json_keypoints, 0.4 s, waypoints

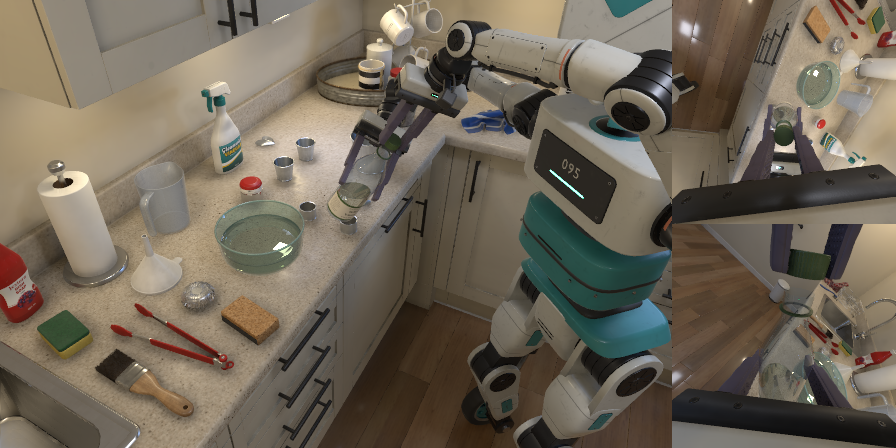R 471 -253 180, 58 58 -57, 81 -36 46, 74. L 415 -212 312, 31 -39 -87, 91 -15 40, 33. Camera 783 640 807, -22 -76 -61, -96 28 -1
{"right": {"points": [401.0, -322.3, 248.5, 432.7, -235.9, 158.3, 508.7, -269.6, 201.5]}, "left": {"points": [377.1, -165.2, 416.1, 438.7, -216.2, 322.7, 390.5, -207.9, 301.6]}}

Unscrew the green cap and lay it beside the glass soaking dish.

{"right": {"points": [401.5, -323.3, 249.4, 436.9, -238.9, 161.1, 505.0, -268.7, 199.7]}, "left": {"points": [377.2, -165.0, 415.7, 423.8, -213.6, 315.9, 405.7, -210.5, 307.9]}}
